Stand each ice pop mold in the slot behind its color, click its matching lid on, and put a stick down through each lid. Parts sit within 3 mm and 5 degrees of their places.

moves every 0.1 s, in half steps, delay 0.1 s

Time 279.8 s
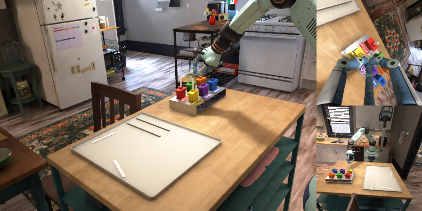C524 R540597553452580536527474593002t500489644i507504642m493504643e594510456

R497496498496498484500
R500498500497498489500
R500500500
hold
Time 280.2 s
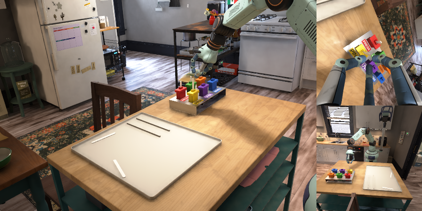C524 R539596553460586533523474594018t500483646i514508646m485508646e592511456

hold
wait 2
R494502503494502494500t500505500i496498500m504498500
R486504508489506487500
R482506510488508486500t500505500i496498500m504498500
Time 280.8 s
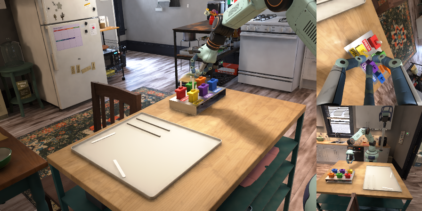C524 R539597553462587532523476594017t500483647i514508646m485508647e591512457

R486508512488506486500t500505500i496498500m504498500
R491512507492504490500t500505500i496498500m504498500
R496516502t500505500i496497500m504498500
R497514501t500505500i496497500m504497500
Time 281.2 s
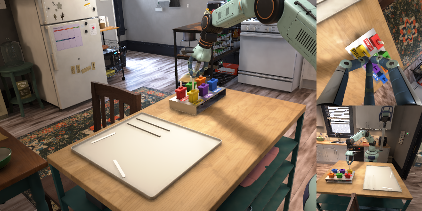C524 R536599555472593525525481595005t500490647i509506647m490506647e587521461

R500514500t500504500i496497500m504497500
R500514500t500503499i496497498m504497498
R499516502t500506496i492495495m508495495
R499524502500502500500i492496495
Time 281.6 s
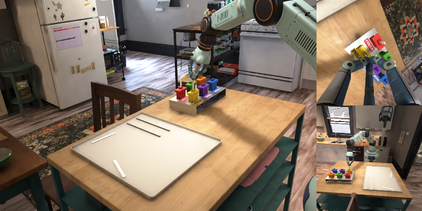C524 R536601555472593526525481595000t500493647i507504647m493504648e586522462

R499528502
R500530500498502499500t500506497
R500528500
R499526502t500507497i492495496m508495495
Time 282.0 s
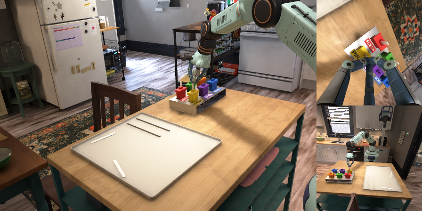C524 R536606555473593526526481595000t500493646i506503646m494504647e586524463

R500522500t500508496i490495494m510494494
R500514500500500500500t500509495i489494494m511493493
Rt500510495i488493493m512493493
R500506500t500511494i487493492m513492491
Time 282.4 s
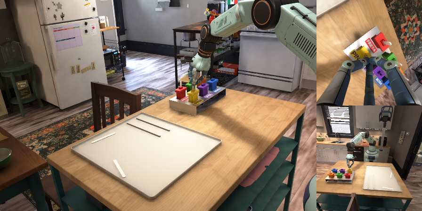C524 R536608555473592526526481595000t500494647i506503646m494504647e585524463

R500500500t500508496i490495495m509494494
R500490500502498504500t500502498i495498497m504497496
R501482498507496509500t500493499i504503499m496502499
R508478495510494511500t500487500i510506500m490505500
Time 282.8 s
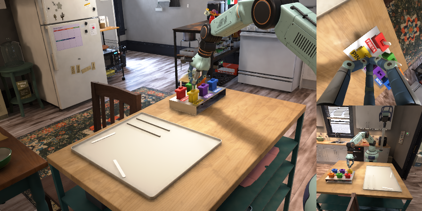C524 R535608555471592527526481595000t500494647i506504646m494504646e586523463

R512480491510494511500i510506501m490506501
R513488489508494510500t500492501
R513492489507494509500m496502501
R511496493506496506500t500499500m499500500
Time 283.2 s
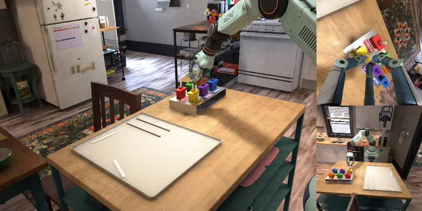C524 R537604553463588531524476594020t500481646i515509646m484509647e589516459

R506498497
Rt500501500
R500500500
hold
hold
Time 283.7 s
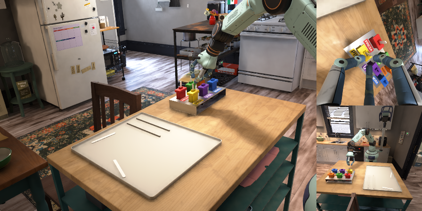C524 R539603552461586533523474594022t500481647i517510647m483510647e591514458

R468504483502500501500t500502499i497498499m503498499
R431510467502502504500t500507497i491494496m509495496
R406518454502504504500t500503499i496498498m504498498
R399522450504504505500t500507497i491495495m509495495
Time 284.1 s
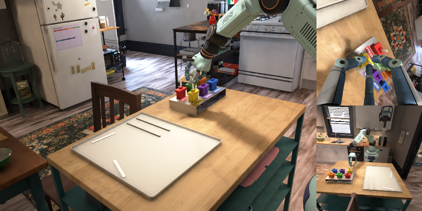C524 R529604548460585534524474593012t500485645i512507645m488507645e588513456

R396524448506504506500t500499501i500500501m500500501
R393526449508504507500t500505498i494496497m506496497
R393526449508504507500t500495502i506503503m494503503
R396526448509506508500t500497502i505503503m495503503
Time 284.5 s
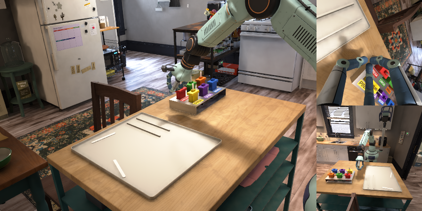C524 R506610537457581540528470591004t500488644i508504643m492504643e577515451

R398524449508506510500
R399526450507506509500
R408522455507504509500
R418518461507504509500
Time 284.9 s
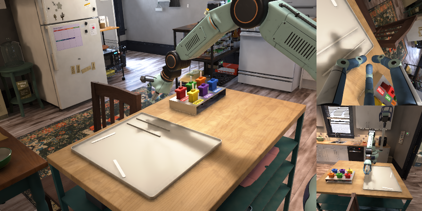C524 R484615526455577546534467588015t500484646i513508646m487508646e565520446

R428516465506504506500
R428516465506504506500
R418522458508506507500
R406524454507506509500
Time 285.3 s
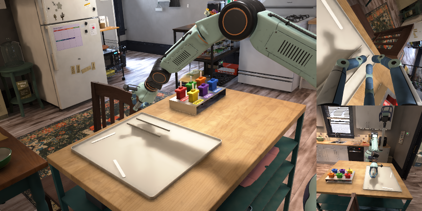C524 R468619518453572550538465586015t500484647i514508646m487508646e556527442

R397524451507506509500
R396524452508504507500
R394530451508504507500
R404534455506504506500
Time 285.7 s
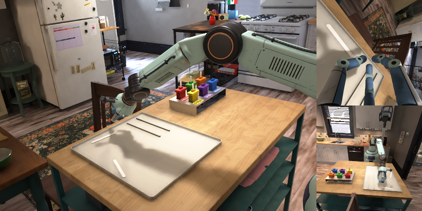C524 R446624508451567556543463582015t500484647i514508646m487508646e545540435

R430540466504502505500
R458540480
R479528492
R490516497
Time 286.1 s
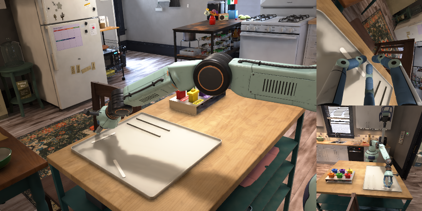C524 R432632501451565558545462581015t500484647i514508646m487508646e537560430

hold
R498502499
hold
hold
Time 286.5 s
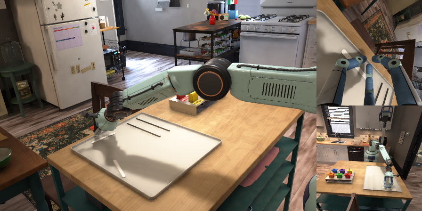C524 R431634501450565558545462581015t500484647i514508646m487508646e536563430

R500516500
R498530499502502501500
R498536499
R498528499
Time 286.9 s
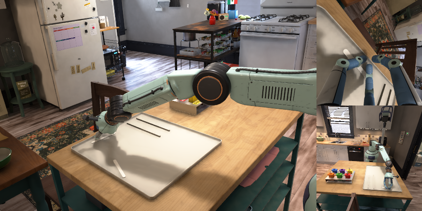C524 R431638501451564559545462580015t500484647i514508646m487508646e536567429

R500514500
R504508498
R514506492495500497500t500498501
R526506483492500493500
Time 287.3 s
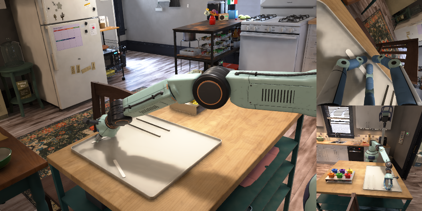C524 R431640500450564559546462580013t500486645i514508646m488509646e536569429

R538504476491500492500m498499500
R543504470490500489500t500496502m497499501
R547504467488500488500t500495502
R548504466487500487500t500494502
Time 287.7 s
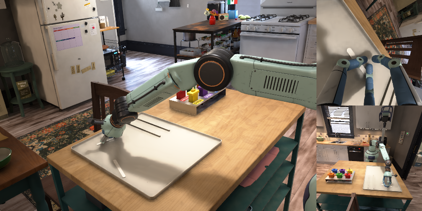C524 R439640495454570554543464583013t500487645i514508646m487508646e537556429

R548506466487500487500
R548506466487500487500t500494502
R547506467488500488500t500494503m497499501
R547506467488500488500
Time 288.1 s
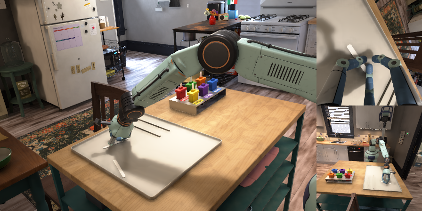C524 R449640487459578548541469586014t500485646i514508646m487508646e539544428

R548508466487500487500t500494503
R547508467487502487500
R550508467487500487500t500493503m497500501
R548508466487500487500
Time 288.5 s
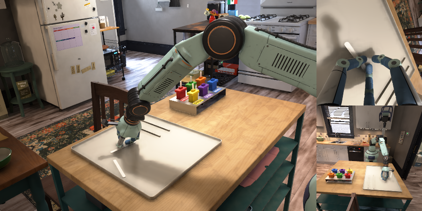C524 R459640480465584541539473588015t500485646i514508646m486507647e542535427

R547508467487500487500
R548510466487500487500
R550510467488500488500
R547510467488500488500t500493502m497501500
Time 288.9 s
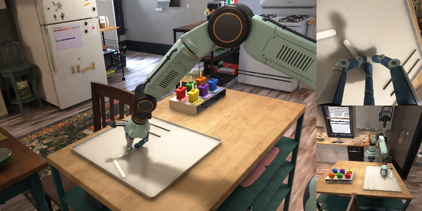C524 R468640473471590533537479590015t500485647i514508646m486507647e545528426

R542510472488500488500
R535510476490500489500m497501501
R523508485t500493503m498501501
Rt500493503
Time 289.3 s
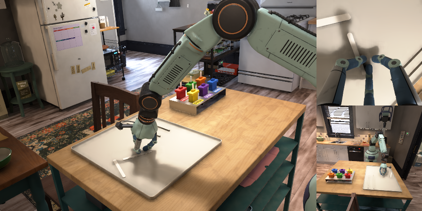C524 R476640468477593527536483592016t500484646i514508646m485508646e548523425

R504500498
R503492499t500489503i504502500m495502501
R500482500t500489502m497502500
R500472500t500495500m499501500
